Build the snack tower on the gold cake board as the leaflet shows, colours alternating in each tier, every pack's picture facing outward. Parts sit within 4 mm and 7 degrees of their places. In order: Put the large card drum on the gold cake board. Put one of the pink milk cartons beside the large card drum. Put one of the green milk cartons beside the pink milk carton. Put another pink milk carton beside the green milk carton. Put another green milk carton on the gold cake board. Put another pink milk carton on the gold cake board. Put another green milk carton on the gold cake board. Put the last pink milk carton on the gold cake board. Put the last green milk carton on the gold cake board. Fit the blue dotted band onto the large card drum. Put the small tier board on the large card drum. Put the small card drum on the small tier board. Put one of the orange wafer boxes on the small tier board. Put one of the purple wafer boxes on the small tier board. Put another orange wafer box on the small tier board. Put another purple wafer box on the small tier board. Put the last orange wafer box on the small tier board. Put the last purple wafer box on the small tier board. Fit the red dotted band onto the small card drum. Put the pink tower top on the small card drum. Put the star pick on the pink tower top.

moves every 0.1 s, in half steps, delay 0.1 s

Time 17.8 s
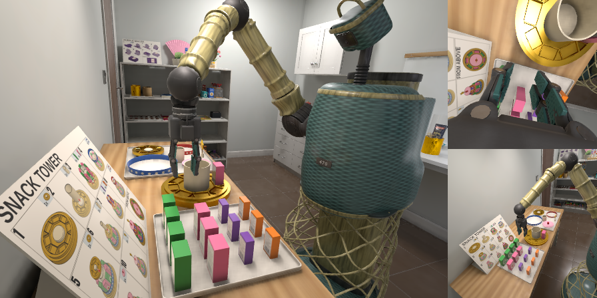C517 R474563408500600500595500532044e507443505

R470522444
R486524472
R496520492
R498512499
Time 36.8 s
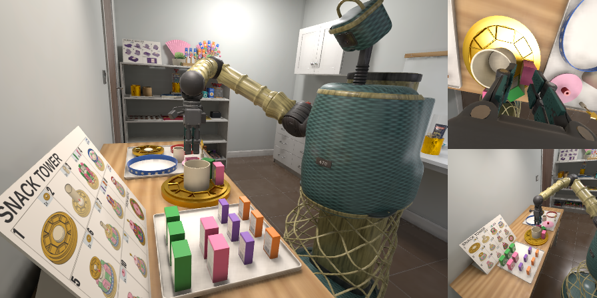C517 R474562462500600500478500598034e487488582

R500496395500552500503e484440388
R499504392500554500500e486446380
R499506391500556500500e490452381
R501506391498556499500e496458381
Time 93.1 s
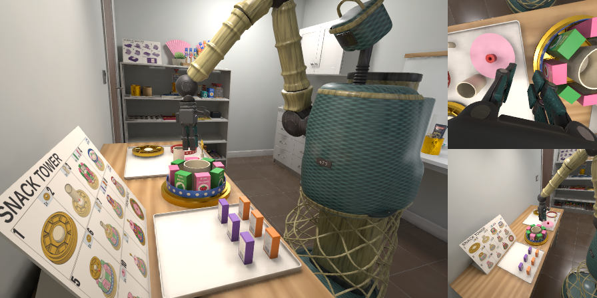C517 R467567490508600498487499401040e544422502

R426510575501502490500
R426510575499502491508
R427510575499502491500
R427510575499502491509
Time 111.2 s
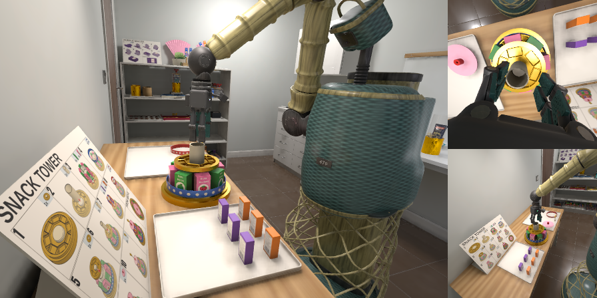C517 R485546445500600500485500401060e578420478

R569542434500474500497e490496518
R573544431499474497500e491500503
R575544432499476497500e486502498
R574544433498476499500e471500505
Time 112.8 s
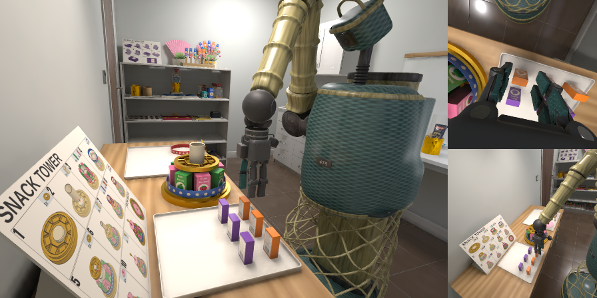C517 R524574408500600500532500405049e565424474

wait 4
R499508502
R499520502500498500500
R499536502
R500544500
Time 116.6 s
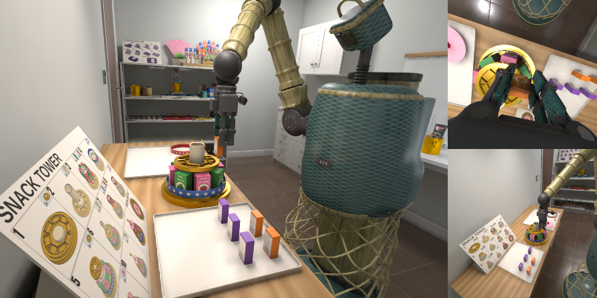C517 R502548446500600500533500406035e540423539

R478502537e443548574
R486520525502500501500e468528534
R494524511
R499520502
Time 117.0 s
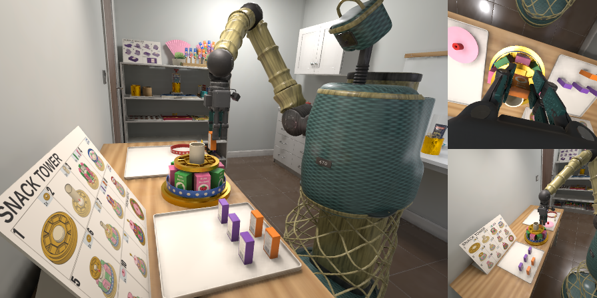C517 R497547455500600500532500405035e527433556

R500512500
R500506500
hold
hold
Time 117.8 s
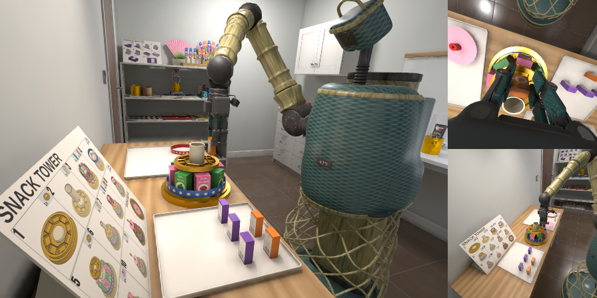C517 R497552455500600500532500405035e526433554

R503526499
R503516499e489504494
R502510501
hold
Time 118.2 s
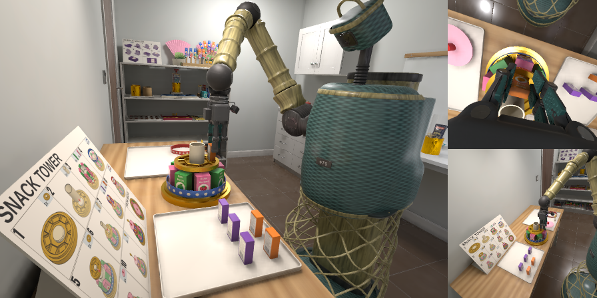C517 R497558455500600500532500405035e524433551

hold
hold
R501502498500500500505
hold
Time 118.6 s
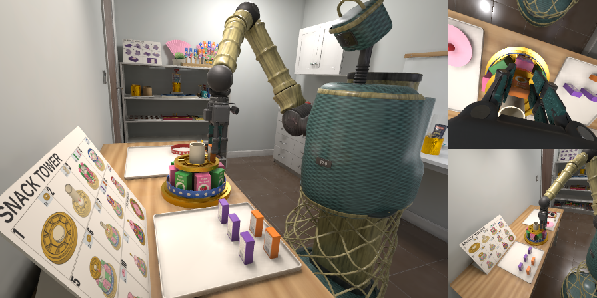C517 R497558455500600500532500405035e523433551

hold
hold
R500496500
R500486500
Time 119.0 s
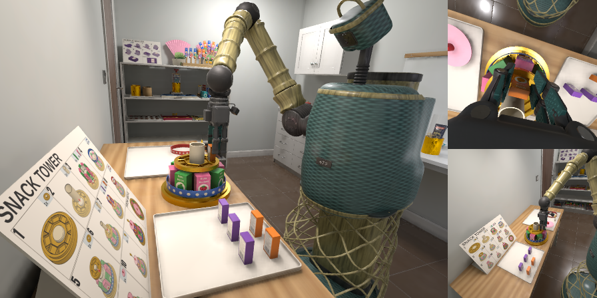C517 R497559455500600500532500405040e523433551

R500474500
R501458496
R504448489e516496516
R507458471
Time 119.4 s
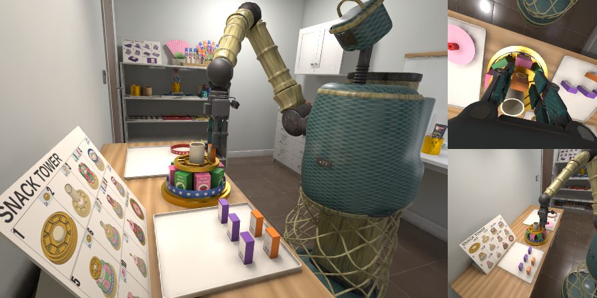C517 R497552454500600500532500405040e526433553

R511480451500500500503
R517510428
R519532416e479494403
R520542412e474500397
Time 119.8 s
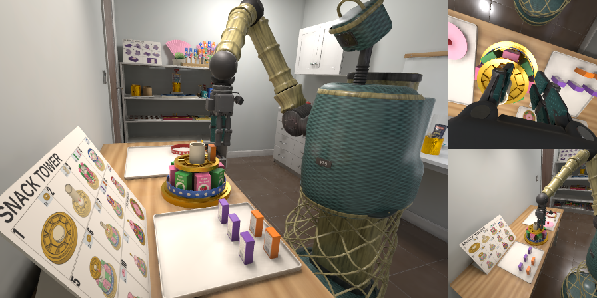C517 R500550442500600500532500405043e526430545

R520544412498500499503e479504397
R520544412498500499500e483506396
R521544410e485510396
R521544410e489514398
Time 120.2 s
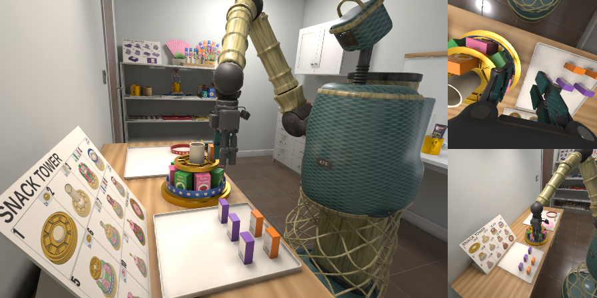C517 R504559423500600501532501405046e522431522

R519544414498500499503e491518403
R517546428e490520413
R515546442e492520428
R506536468e494516454
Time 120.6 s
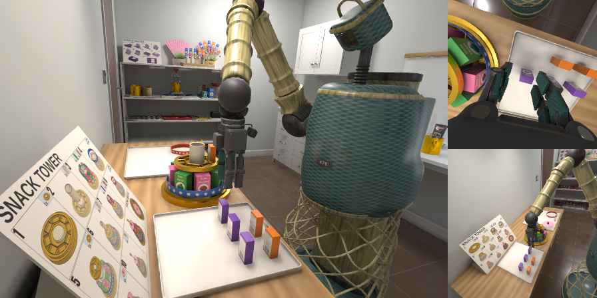C517 R508569406500600501532501405049e520434500

R501524490e496510480
R500512500e496504492
R500508500e497502497
Re498500499
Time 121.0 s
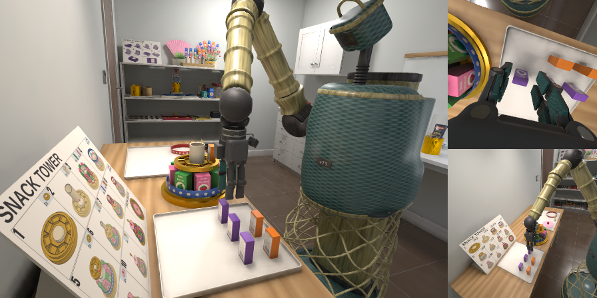C517 R509574403500600500532500405049e519437493

hold
hold
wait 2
R502502501
R502508501
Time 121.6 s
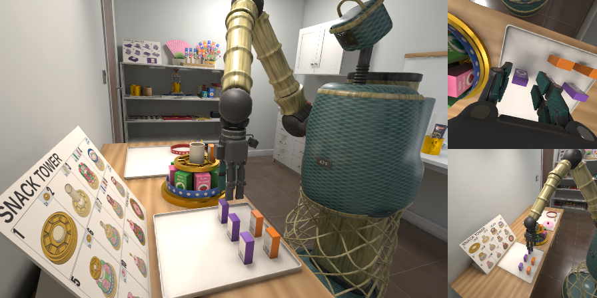C517 R509574403500600500532500405049e519437493

R499518502
R499534502
R502544501
R503538499e492514479
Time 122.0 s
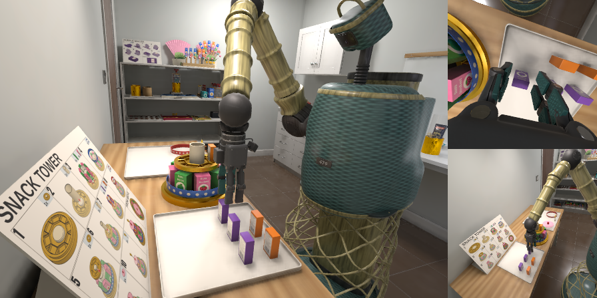C517 R509578404500600500532500405049e518438490

R500524500e494510487
R499512502e496504492
R500504500e499502497
hold
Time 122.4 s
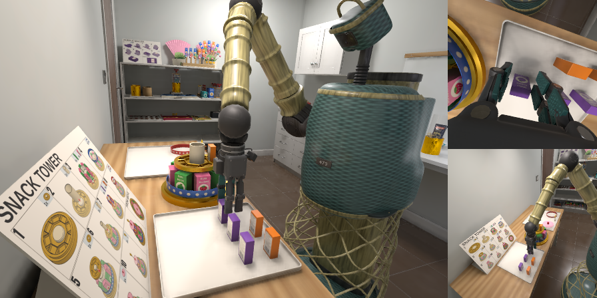C517 R509584404500600500532500405049e517440487

R500500500500498500484
hold
hold
hold
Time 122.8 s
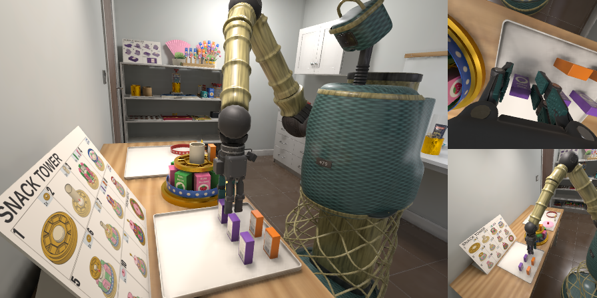C517 R509585404500600500533500406037e516441487

hold
hold
R500488500
R500474500
R499454502
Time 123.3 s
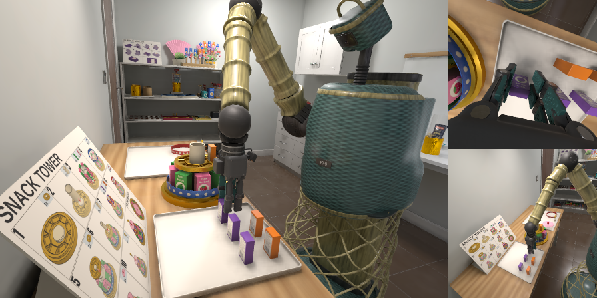C517 R509584404500600500533500406035e517440487

R498440508500496500500
R492426525500488500500e500480571
R483422545500478500500e490484596
R475428565500470500500e483492610
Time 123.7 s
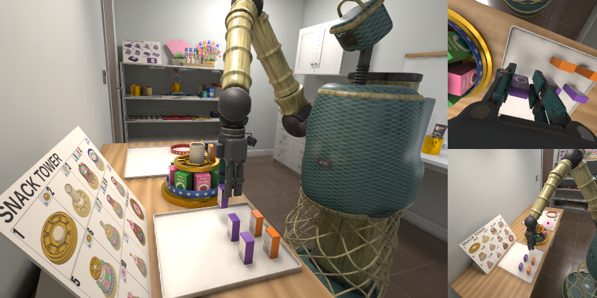C517 R508571406500600500537500407035e518436498

R469438576500466500500e479502619
R468442580502462501500e478510621
R467442582502460501500
R468442580502462501500
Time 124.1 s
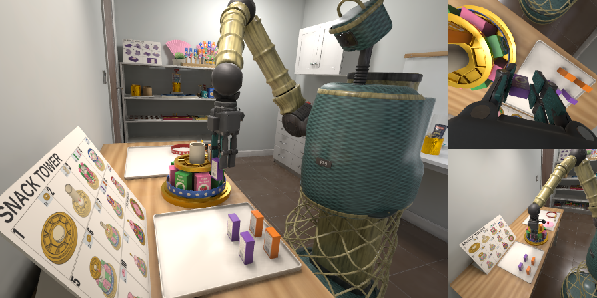C517 R502557422500600499559500419035e514436523

R468442580502462501500e488524616
R468442580502462501500e488532616
R468444580503462499500e491536613
R468444580503462499500e497538606
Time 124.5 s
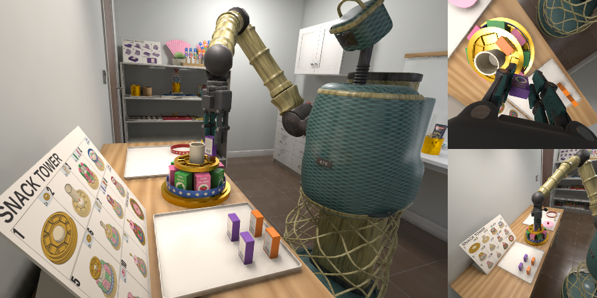C517 R495544439500600499580500439035e512441550

R469442578502462501500e499542601
R469444578502462501500
R470452574502464501500
R475482559502472501500e482558568
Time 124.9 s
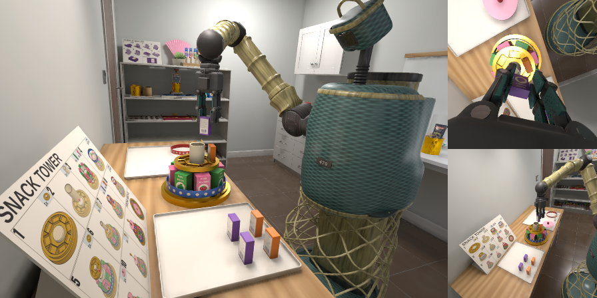C517 R488532456500600499593500464035e511451573

R483514541502480501500e460574552
R489550522503488499500e446580531
R495570509e440580516
R502576501e447570508
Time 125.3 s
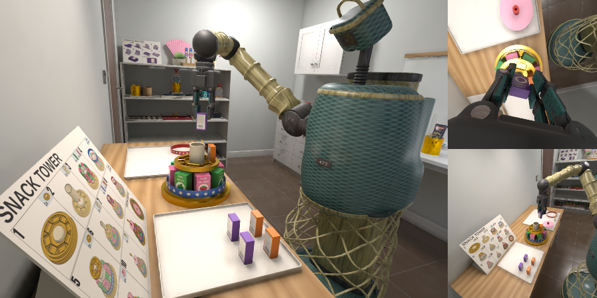C517 R484533466500600499598500480035e504466584

R503572499e466546502
R500552500e484522499
R500530500e494510500
R503514499e496504501
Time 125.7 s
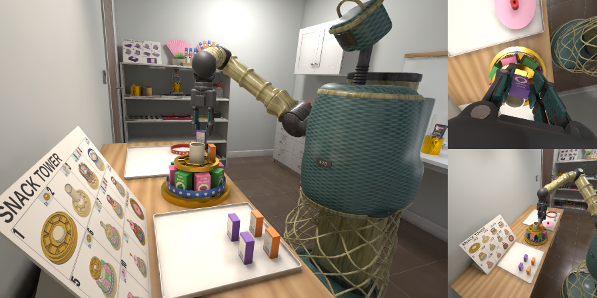C517 R484548467500600500598500480035e496476585

R503508499
hold
hold
hold
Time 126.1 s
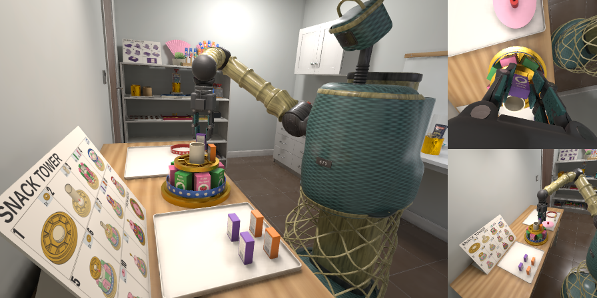C517 R484551467500600500598500480035e495477585

R500508500
R500518500499498502500
R501528498
R503530499
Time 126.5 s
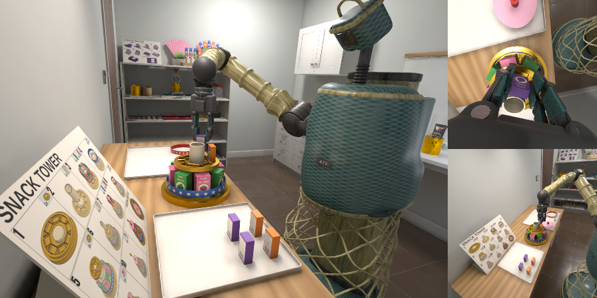C517 R484553467500600500598500481035e495477585

R501526498
R500516500
R502510501
hold
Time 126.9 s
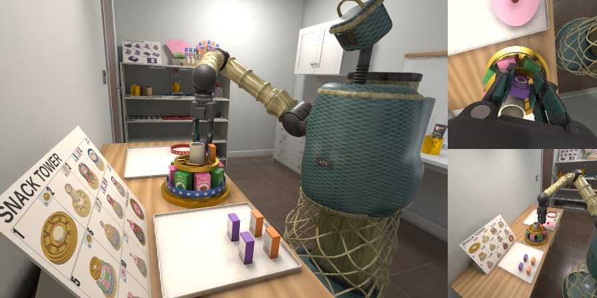C517 R484558466499600500598501481035e494478584

hold
R501502498
hold
hold
R502502501501500498505
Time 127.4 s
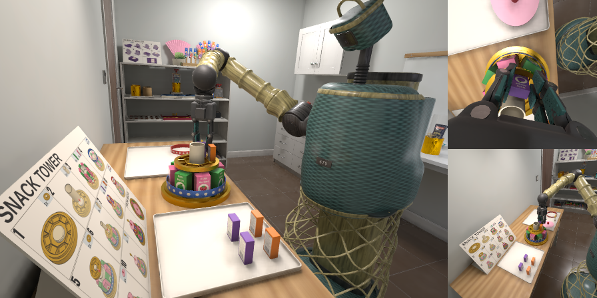C517 R484558467499600500598501481035e494478584

hold
hold
hold
R501496498
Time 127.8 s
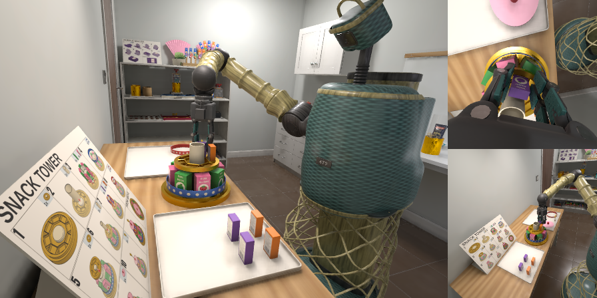C517 R484559467500600500598500481040e494479584

R501488498
R501476498e503498503
R503458497e508492502
R505446491500504500500e511480497
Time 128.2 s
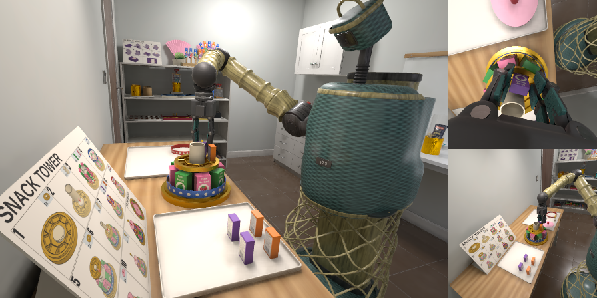C517 R484555466500600500598500481040e494478585

R517446474500510500500e512462476
R530460453500518500503e509448452
R541490431502526501500e504440428
R549514419500530500500e500440410
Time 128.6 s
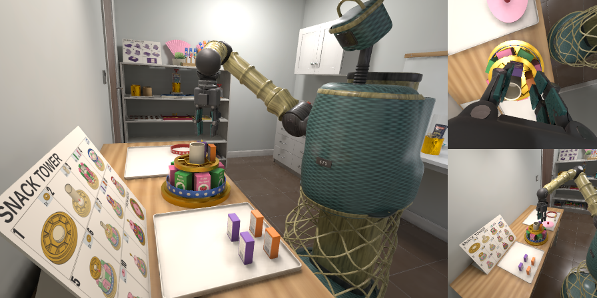C517 R488545459500600500596500471043e497471580

R550528415500532500500e498442401
R552528416498534499500e501446398
R553530414498534499500e505452394
R553530414498532499503e508456391
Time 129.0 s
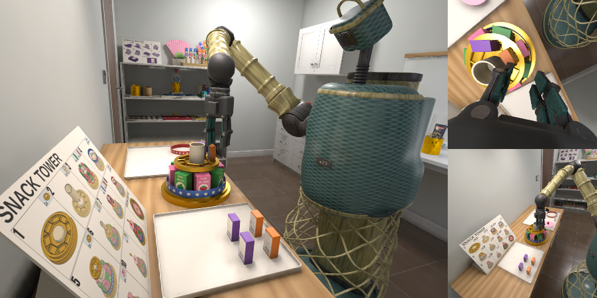C517 R499551441500600501586500449043e497457558

R550530415498532499500e512460390
R552528416498534499500e517464388
R552528416498534499500e521470389
R552530416498532499500e523474388
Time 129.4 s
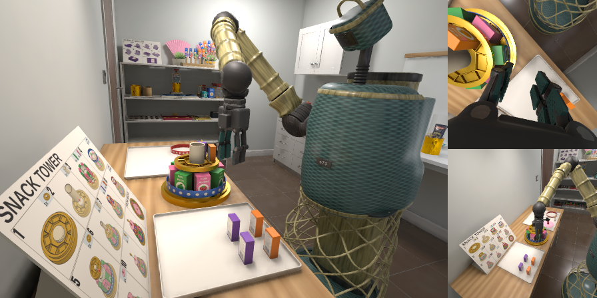C517 R511557423500600501571501429046e500448533

R552530416498532499500e528478387
R552530416498534499503e534482389
R550530415498534499500e537488390
R550530417498532499500e539492393
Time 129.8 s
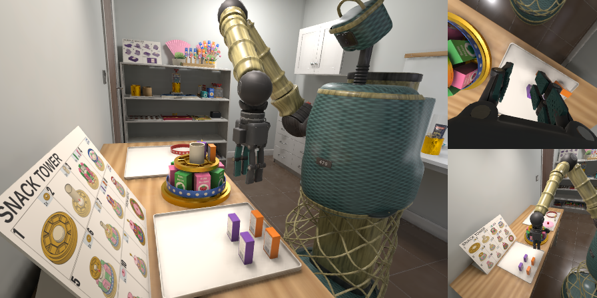C517 R522564405500600501551501414049e506443508

R545532426497528501500e534498406
R535534442497522501500
R519532468498514499500
R506524489
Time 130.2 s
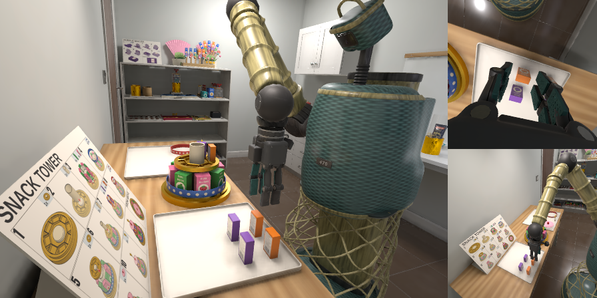C517 R531571390499600501534501406049e514442487

R501514498
R500506500
hold
hold
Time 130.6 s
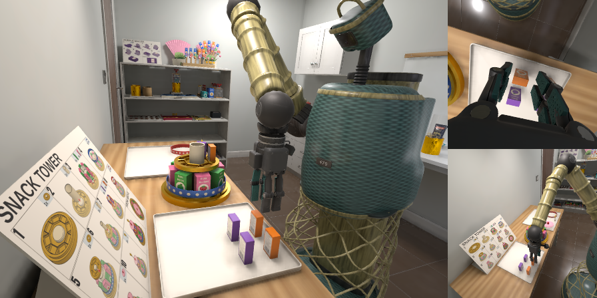C517 R531574390500600500532500405049e515443484

R500500500
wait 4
R500502500
hold
hold
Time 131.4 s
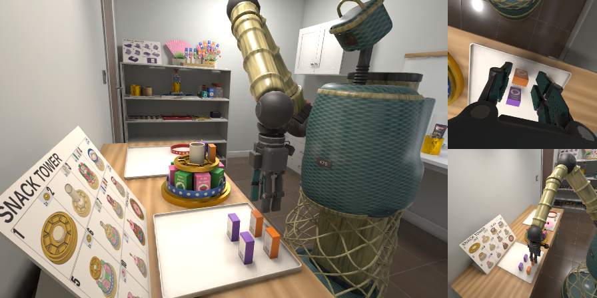C517 R531574390500600500533500405049e515443484

hold
R500508500
R500520500
R500536500
R499544502e491516476
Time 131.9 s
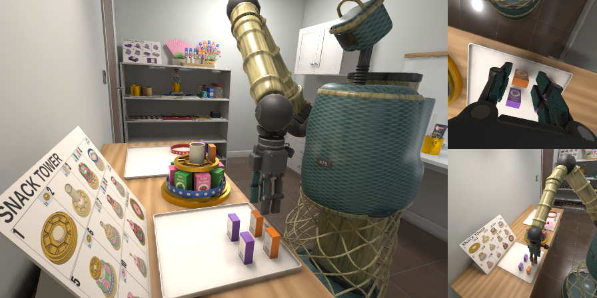C517 R531576390500600500533500405049e515444482

R500536500
R500522500
R502512501
R502506501
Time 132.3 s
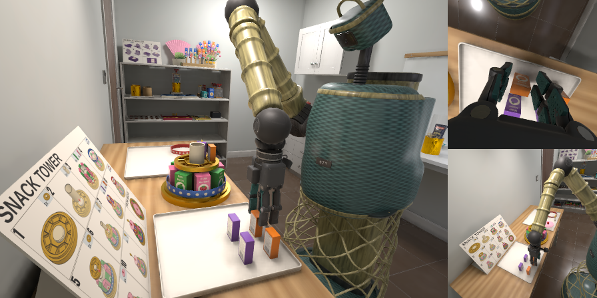C517 R531584390500600500532500405049e514446478

hold
hold
R500500500500498500484
hold
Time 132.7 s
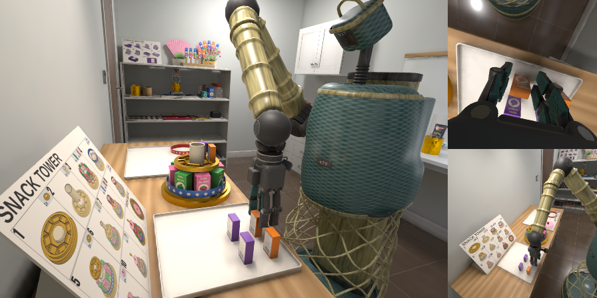C517 R531585390500600500532500405049e514446477

hold
hold
hold
hold
R500486500
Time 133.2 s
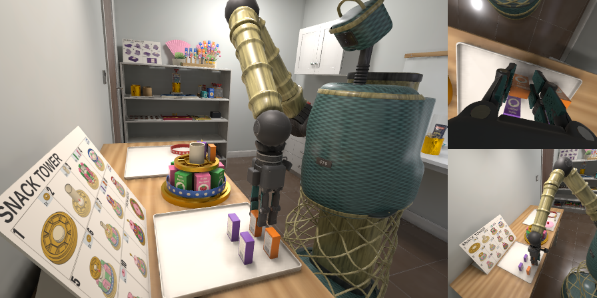C517 R531585390500600500533500406035e513447477

R499472502
R493456508500494500500
R483444520500482500500e479492558
R464444541500466500500e458504585
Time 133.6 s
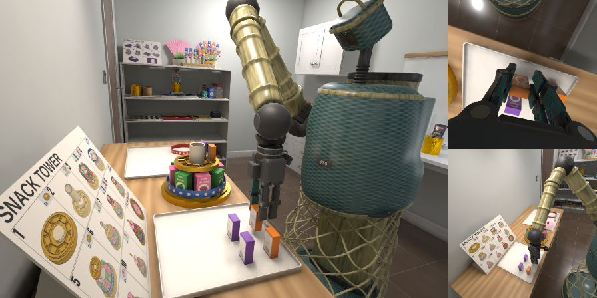C517 R530579391500600500535500406035e514445481

R447450561500450500500e444514604
R438454568500442500500e441524611
R438454568502442501500e445528613
R438456568502442501500e452534611
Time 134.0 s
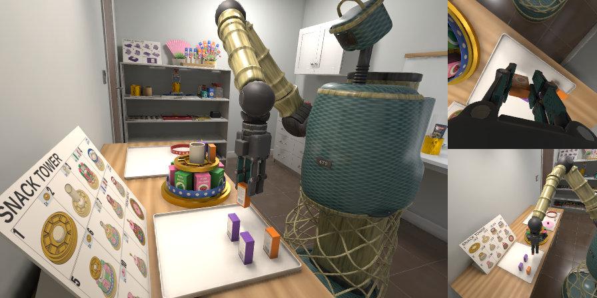C517 R520568402500600499564499423035e503447503

R438456568502440501500e458536611
R438456570502440501500e463538608
R438456568502440501500e468540605
R436456568502440501500e473542603
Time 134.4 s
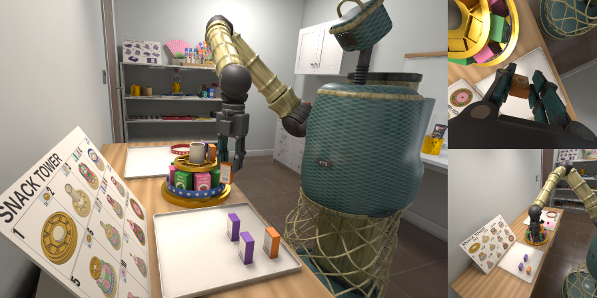C517 R506558417500600500591500458035e493455528

R438456568502442501500e481544599
R438454568502442501500e485544594
R438454568502440501500e488546589
R436454568502440501500e492544584
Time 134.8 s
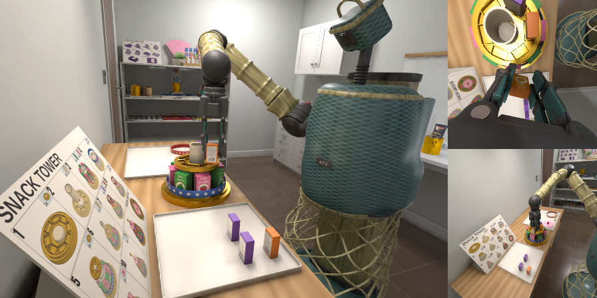C517 R493548432500600500600500501035e488465550

R436454568502442501500e496544577
R438454568502440501500e500544573
R439456566502442501500e500544565
R442464563502446501500
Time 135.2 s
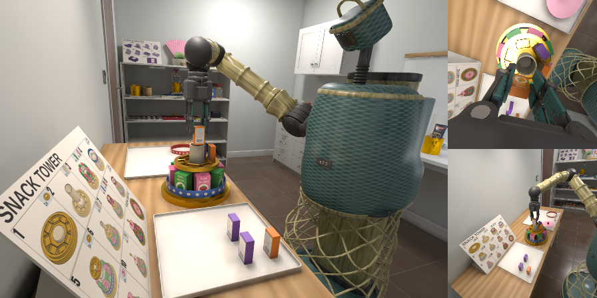C517 R479539447500600500589500545035e487475567

R449478555502452501500
R465512537500464500500
R479546520500478500500
R491568510
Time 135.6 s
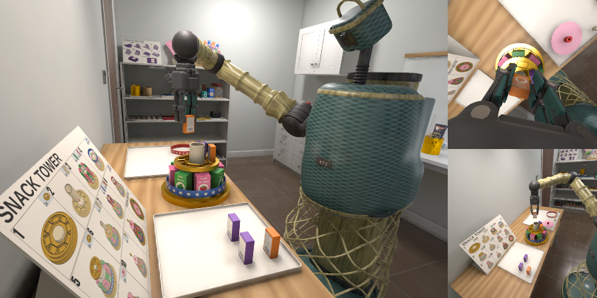C517 R468535459500600499569500573035e487483578

R497568501501498503500e488526505
R503550499
R501530498
R502514501
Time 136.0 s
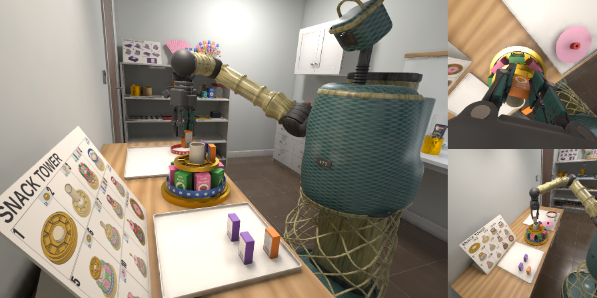C517 R467548461500600500566500575035e485489580

R502506501
R501502498
hold
hold
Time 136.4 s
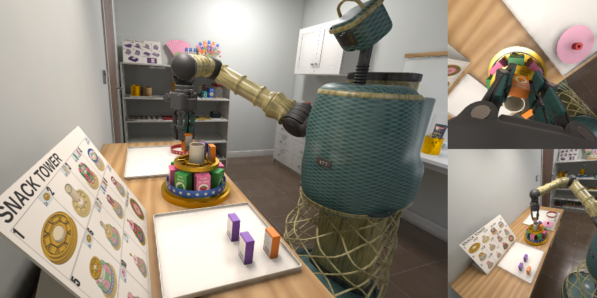C517 R467551461500600500566500575035e485489580

hold
R502508501
R502518501
R502526501
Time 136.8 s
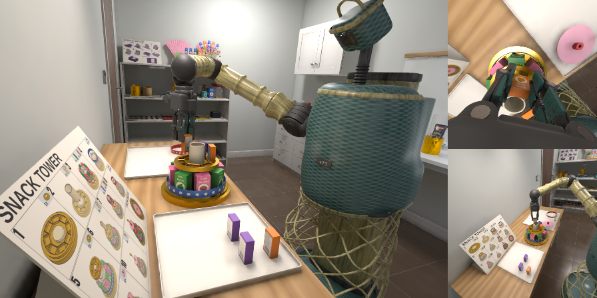C517 R467552461500600500566500575035e485490580

R503530499
R501526498
R501516498
R502508501
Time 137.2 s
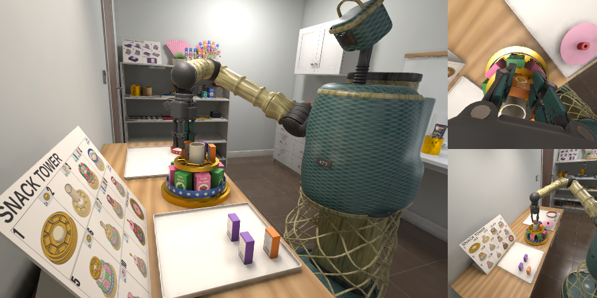C517 R467558461500600500566500575035e484491579

R502504501
hold
hold
R501500498500500500506
hold
